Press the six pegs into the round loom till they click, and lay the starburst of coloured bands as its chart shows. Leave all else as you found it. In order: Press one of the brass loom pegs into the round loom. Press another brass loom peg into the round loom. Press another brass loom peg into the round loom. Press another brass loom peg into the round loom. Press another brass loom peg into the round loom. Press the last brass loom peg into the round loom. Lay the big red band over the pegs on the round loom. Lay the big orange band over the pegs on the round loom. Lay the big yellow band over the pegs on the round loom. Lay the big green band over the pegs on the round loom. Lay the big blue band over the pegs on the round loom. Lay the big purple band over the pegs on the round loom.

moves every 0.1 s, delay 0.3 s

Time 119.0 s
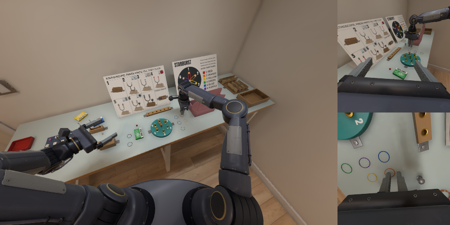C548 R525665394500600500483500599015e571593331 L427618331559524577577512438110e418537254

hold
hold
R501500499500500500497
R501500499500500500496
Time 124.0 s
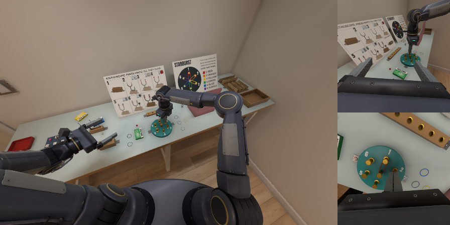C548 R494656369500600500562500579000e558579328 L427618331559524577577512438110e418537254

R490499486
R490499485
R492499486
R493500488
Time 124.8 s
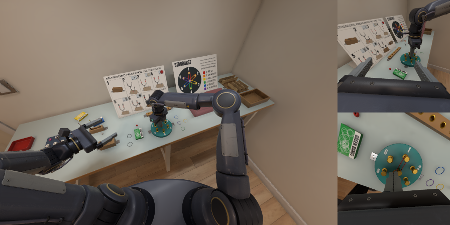C548 R486656359500600500562500579000e555576327 L427618331559524577577512438110e418537254

R501512499
R501511499
R501507499
hold
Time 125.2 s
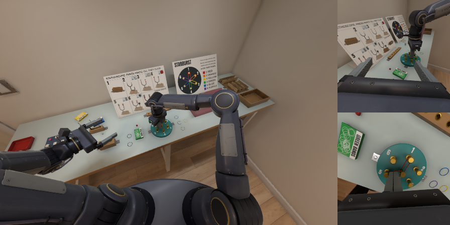C548 R485658358500600500562500579000e554577328 L427618331559524577577512438110e418537254

hold
hold
R501491499
R501483499
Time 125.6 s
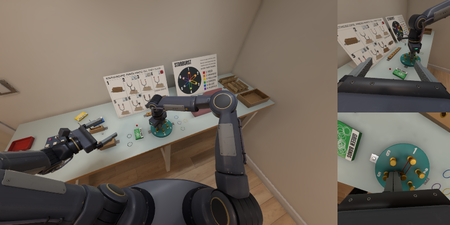C548 R485662358500600500562500579000e553579329 L427618331559524577577512438110e418537254

R501483500
R502488501
R503494503
R506497505
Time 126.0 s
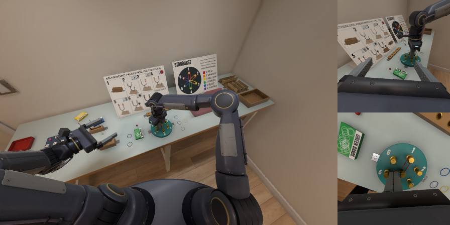C548 R485657358500600500562500579000e554577328 L427618331559524577577512438110e418537254

R509499509
R511499512
R509499510
R506497506
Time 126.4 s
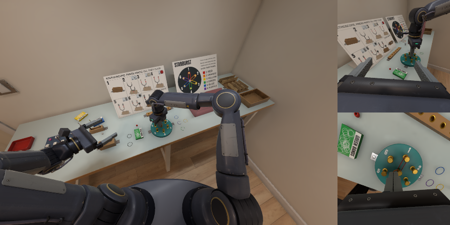C548 R486655360500600500562500579000e555576327 L427618331559524577577512438110e418537254

R503493502
R502488500
R501484499
R501484499
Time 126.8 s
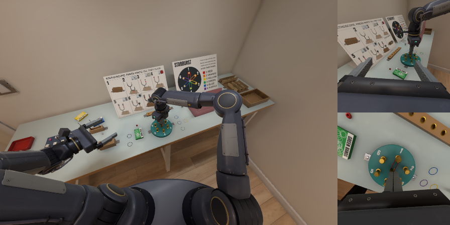C548 R489655364500600500562500579000e556577328 L427618331559524577577512438110e418537254

R501490499
R501496499
hold
hold
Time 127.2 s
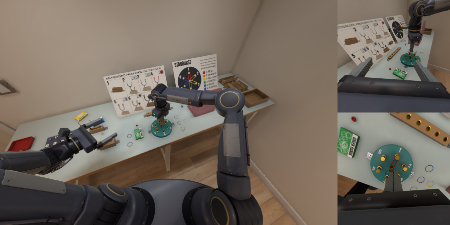C548 R490649364500600500562500579000e557575326 L427618331559524577577512438110e418537254

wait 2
R506502506
R513503513
R519505520
R521506523
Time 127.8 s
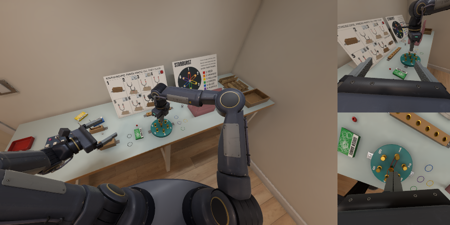C548 R490648364500600500562500579000e557574326 L427618331559524577577512438110e418537254

R519506521
R514505516
R509507510
R506510505
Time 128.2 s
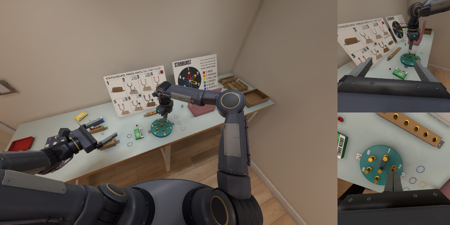C548 R496651372500600500562500579000e559577328 L427618331559524577577512438110e418537254

R503512501
R500513498
R498509495
R496504494
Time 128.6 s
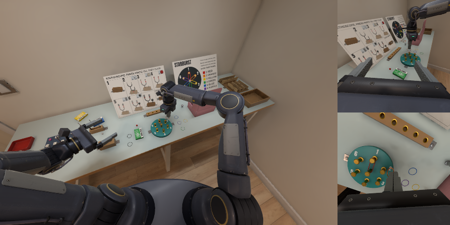C548 R501654377500600500562500579000e561580329 L427618331559524577577512438110e418537254

R496501493
R497500493
R498498496
R499497498
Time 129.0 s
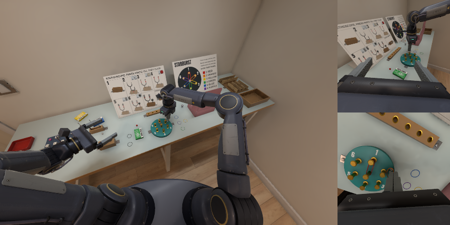C548 R500658376500600500562500579000e560581329 L427618331559524577577512438110e418537254

R500496498
R500495498
R500495498
R499496497
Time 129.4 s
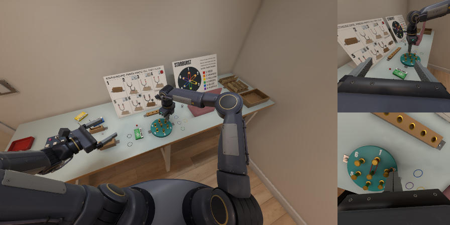C548 R498658374500600500562500579000e560581329 L427618331559524577577512438110e418537254

R497498493e501501501
R494499490
R494500490
R493500490
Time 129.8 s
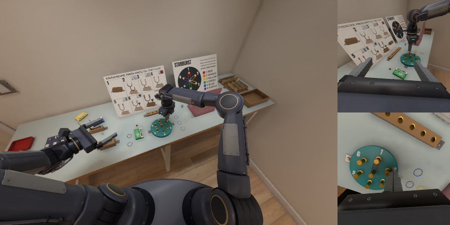C548 R498657374500600500562500579000e560580329 L427618331559524577577512438110e418537254

R493499489
R494499490
R497499494
R499499497
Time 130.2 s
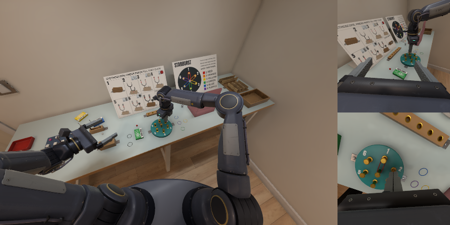C548 R495657370500600500562500579000e560580329 L427618331559524577577512438110e418537254

hold
hold
R497498497
R494496494
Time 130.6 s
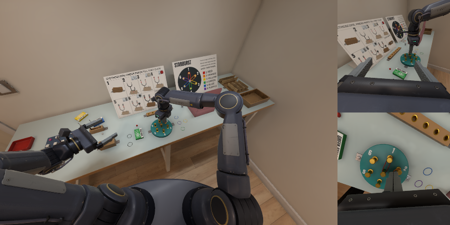C548 R493657367500600500562500579000e559579329 L427618331559524577577512438110e418537254

R492496490
R492498488
R491499487
R490499486
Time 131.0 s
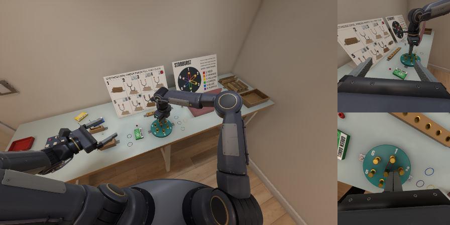C548 R491656366500600500562500579000e558579328 L427618331559524577577512438110e418537254

R490499486
R491499487
R494500490
R496502493
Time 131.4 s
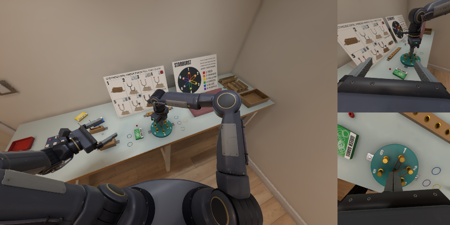C548 R487656361500600500562499579000e556578328 L427618331559524577577512438110e417537254

R498506495
R499509496
R499511497
R499511498
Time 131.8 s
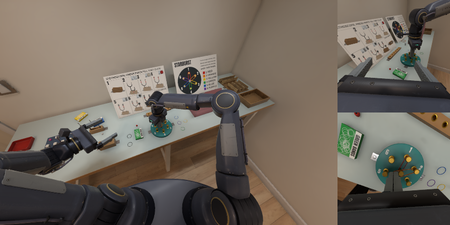C548 R485657358501600501562499579000e554577328 L427618331559524577577512438110e417537254

R499507498
R499503497
hold
hold
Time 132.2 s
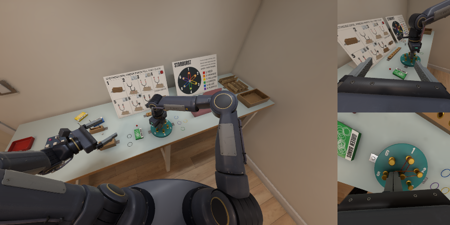C548 R485662358501600501562499579000e554579329 L427618331559524577577512438110e418537254

R502500497499492501500
R504500496499481501500
R506500495500466501500
R507500495500453500500
R508500496499448500500
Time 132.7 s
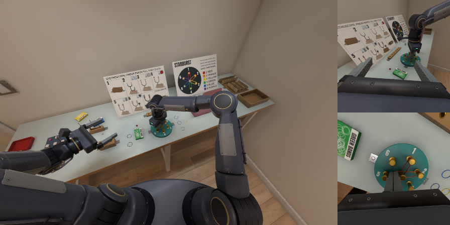C548 R485662358500600500558499581000e554580329 L427618331559524577577512438110e418537254

R509500497499447500500
R508500499499452500500
R508500500499457500500
R509500502499454500500
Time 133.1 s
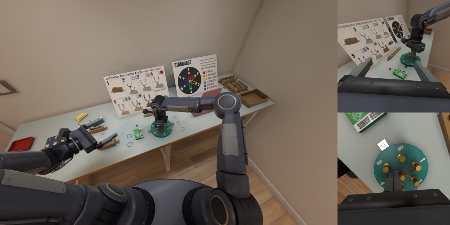C548 R488662357500600501502499600000e559582330 L427618331559524577577512438110e417537254

R508500503499450500500
R507500504499453500500
R506500505499463499500
R507500505499477499500
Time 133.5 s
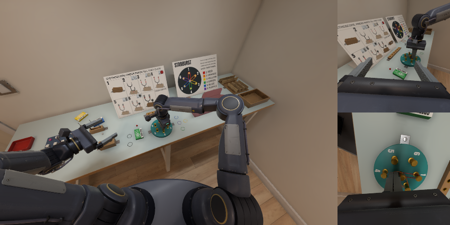C548 R491662358500600501439499579000e563585330 L427618331559524577577512438110e418537254

R506500506
R506501507500503500500
R505501507500511499500e499504501
R503500508500517499500
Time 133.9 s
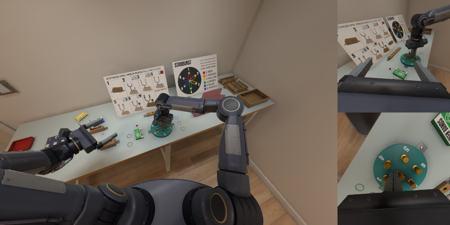C548 R493662361500600500407500537000e565589332 L427618331559524577577512438110e418537254

R500500507500519499500
R499500507501516500500
R500500503500510500508
R502499501501505500500
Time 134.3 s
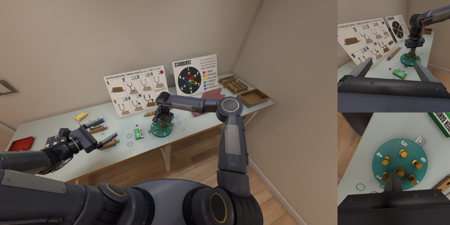C548 R493662363500600499412500548000e564590332 L427618331559524577577512438110e418537255

hold
hold
R501499500
R501495499
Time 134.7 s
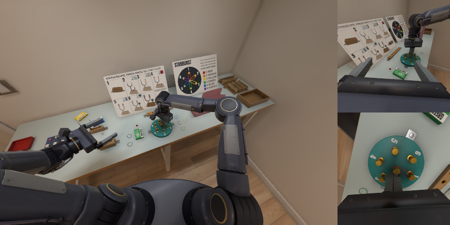C548 R493662365499600500421500562005e563589332 L427618331559524577577512438110e418537254

R501490499
R501485499
R500483499
R500483499
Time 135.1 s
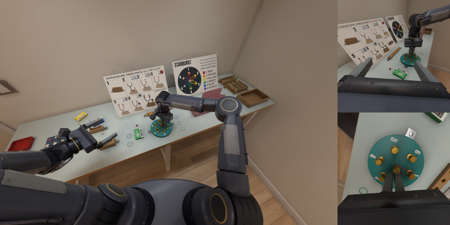C548 R493661365500600500421500562006e563589332 L427618331559524577577512438110e418537254

R501486499
R501491499
R501497499
hold
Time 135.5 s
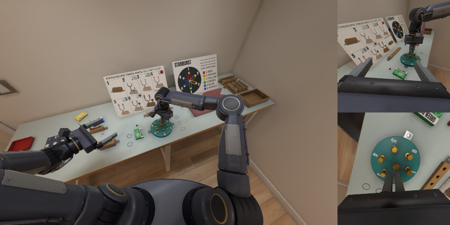C548 R493655365500600500421499562006e563586331 L427618331559524577577512438110e418537254

hold
R511500504501505498509
R523500509502511496500
R535501515504517495500
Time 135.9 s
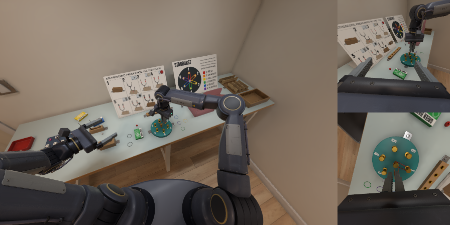C548 R493653365500600500421500562006e563585330 L427618331559524577577512438110e418537254

R544501518505521493500
R550502520506524492500
R550503520506523492500
R546509518505518494500
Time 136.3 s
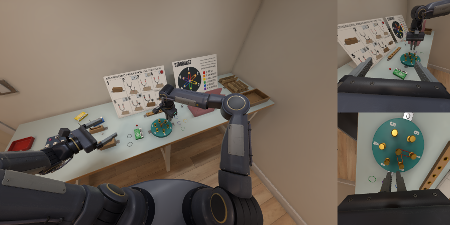C548 R504653370506600503434501575015e566583329 L427618331559524577577512438110e418537254

R539514516504513496500
R526515510502506498500
R516512505
R507506502500500500500
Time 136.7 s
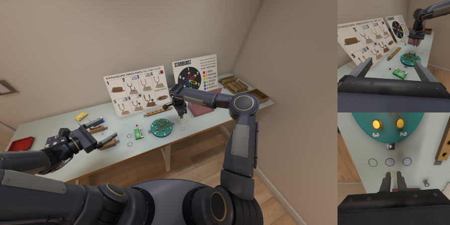C548 R524656378518598507460500592015e572580326 L427618331559524577577512438110e418537254

R502501500
hold
hold
hold
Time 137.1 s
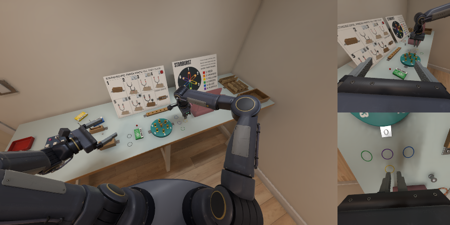C548 R530661381519598507463500593015e575583326 L427618331559524577577512438110e418537254

hold
R500499499
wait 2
R501506499
R502513500
R504515500e503512504
R504513500
R502510500
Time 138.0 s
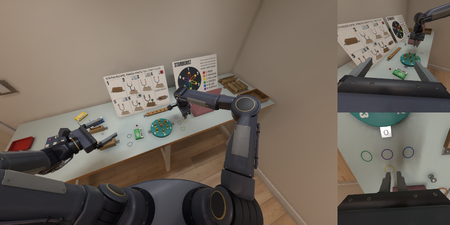C548 R530661381519598508463500593015e575583327 L427618331559524577577512438110e418537254

R500505500
R497502498499500503500
R493501496497500507500
R490501494496500509500
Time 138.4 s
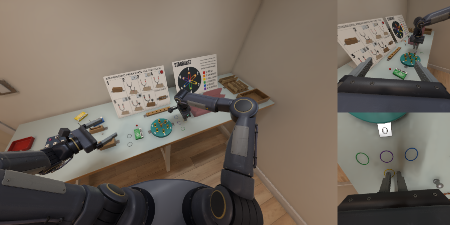C548 R531667381519598507463500593015e576587328 L427618331559524577577512438110e418537254

R489501494496500509500
R489501494496499510500
R491501496497500509500
R495500497498500506500
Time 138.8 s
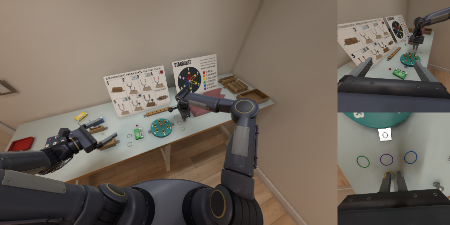C548 R528668380512599504463500593015e578588328 L427618331559524577577512438110e418537254

hold
R501499499
hold
R501499499500500500497
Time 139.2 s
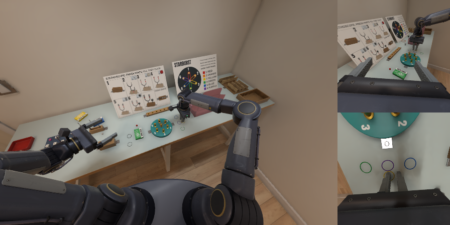C548 R525668379501600500463500593015e581590327 L427618331559524577577512438110e418537254

R501499499500500500496
hold
hold
hold
R500500500500500500497
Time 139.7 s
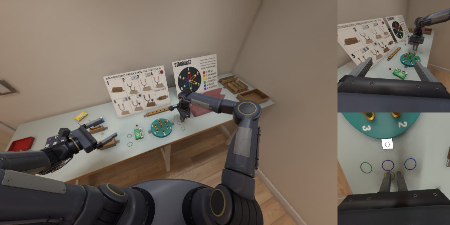C548 R525668379500600500463500593015e581591327 L427618331559524577577512438110e418537254

hold
R500499499500500500497
hold
hold
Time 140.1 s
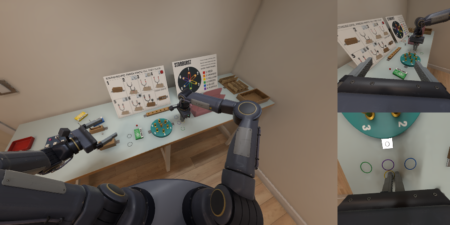C548 R525668379500600500463500593006e581591327 L427618331559524577577512438110e418537254

R501496499
R501489499
R501483499
R500481499
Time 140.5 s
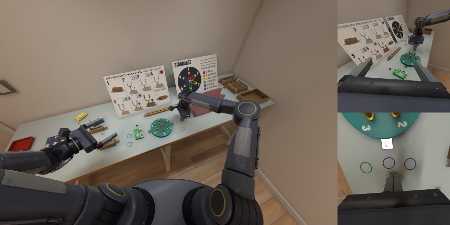C548 R525668379500600500463500593000e581591327 L427618331559524577577512438110e418537254

R500486499
R500492499
hold
hold
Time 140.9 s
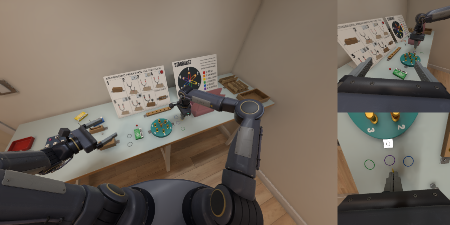C548 R525661379500600500463500593000e581588326 L427618331559524577577512438110e418537254

hold
hold
hold
hold
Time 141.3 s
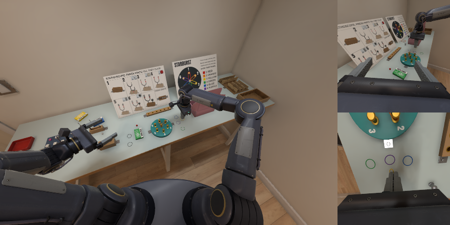C548 R525660379500600500463500593000e581587326 L427618331559524577577512438110e418537254

hold
hold
R496495494500517500500
R491491489500535500500
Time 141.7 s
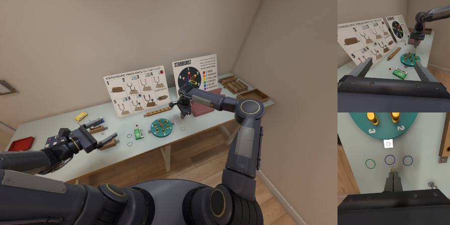C548 R525660379500600500463500593000e581587326 L427618331559524577577512438110e418537254

R488490487500542500500
R488491486500543500500
R488492485500544500500
R488493486500543500500
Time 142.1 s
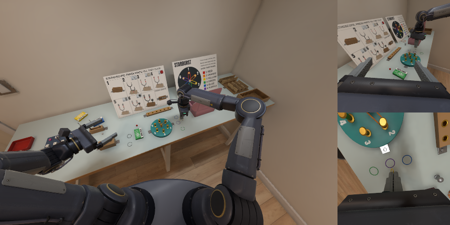C548 R522658376500600500494500600000e580584325 L427618331559524577577512438110e418537254

R487495485500544500500
R487497485500544500500
R487498484500544500500
R487499485500543500500
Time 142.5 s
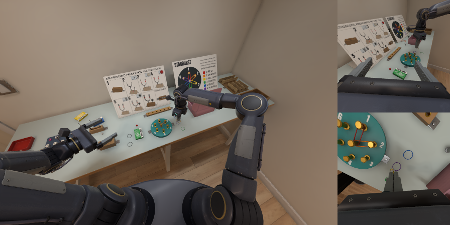C548 R517655370500600500556500583000e577577323 L427618331559524577577512438110e418537254

R487499484500544500500
R486500484500543500500
R486502488500534500500
R486504492500524500500
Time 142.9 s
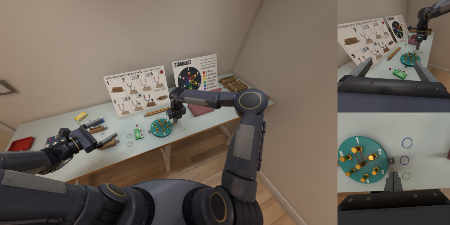C548 R511655364500600500595500532000e572571322 L427618331559524577577512438110e418537254

R485504497500513500500
R484501500500504500500
R483499501
R484499502
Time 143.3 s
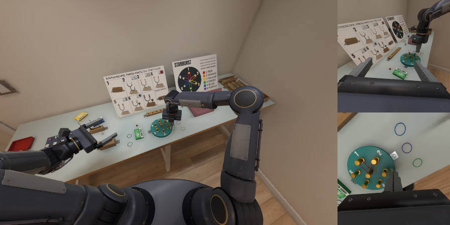C548 R505656360500600500599500487000e566568321 L427618331559524577577512438110e418537254

R485498502
R485497502
R485497501
R486497501
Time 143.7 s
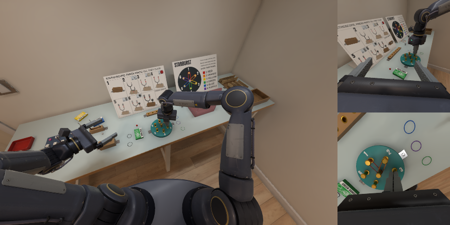C548 R498656361500600500599500486000e561569323 L427618331559524577577512438110e418537254

R485498501
R483499501
R482499501
R484499501
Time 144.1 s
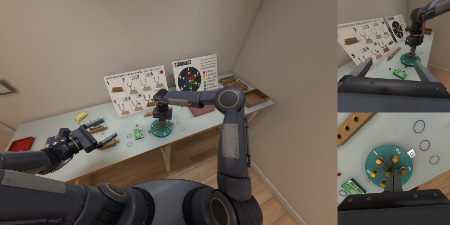C548 R491656362500600500599500486000e555571324 L427618331559524577577512438110e418537254

R488499501
R491500501
R494503500501500501500
R497506499
